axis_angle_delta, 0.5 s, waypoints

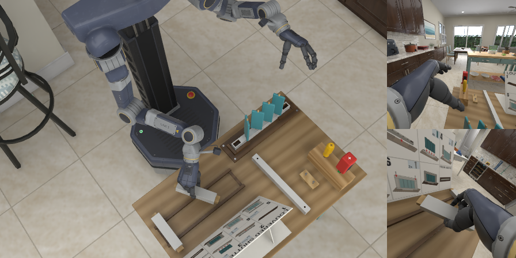R 563 -228 98, 29 -10 -95, 53 -81 25, 21, tips 16 23 124, 16 72 125, 6 45 63, -10 43 56, -22 42 51. L 499 322 362, 63 -46 -63, -77 -45 -44, 96, tips 15 12 123, 21 -106 124, 4 -106 125, -13 -107 122, -28 -104 102. Base. Camera 1029 -437 1779, -37 20 -91, 62 78 -8

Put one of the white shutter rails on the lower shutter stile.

right position: -10.4 15.2 3.2; rotation: -0.54 -0.05 0.84 33.5; gripper: 0.5; thumb: 0.2 2.2 -0.6; index: 0.2 -2.2 -0.6; middle: 0.0 0.0 0.0; ring: 0.0 0.0 0.0; little: 0.0 0.0 0.0
left position: 0.0 0.0 0.0; thumb: 0.0 0.0 0.0; index: 0.0 0.0 0.0; middle: 0.0 0.0 0.0
base: 0.0 0.0 0.0
